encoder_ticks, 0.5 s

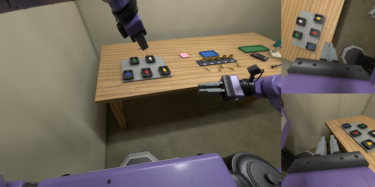R joints 83 119 102 127 7 -75 110, 359 -305 222, 33 90 -29, 94 -28 20, 16. L joints 161 1 43 77 15 -70 156, 503 -70 356, 28 -43 -86, -96 -19 -22, 3. Torso joints 628. Camera 124 -9 537, 61 -8 -79, -12 -99 0
2989,3403,3211,3496,2130,1196,3305,16,3875,2065,2534,2925,2215,1249,3822,3,628

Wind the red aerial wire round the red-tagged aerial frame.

2997,3019,3334,3277,1995,1130,3463,16,3939,2116,2626,2755,2244,1057,3757,0,628
